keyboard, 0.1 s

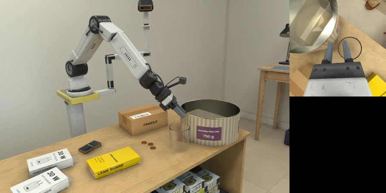R 134 324 836, 68 72 -14, -19 -1 -98, 26. Camera 1339, -1 28 96, 100 5 0

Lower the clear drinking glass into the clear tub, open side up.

> f5 s1
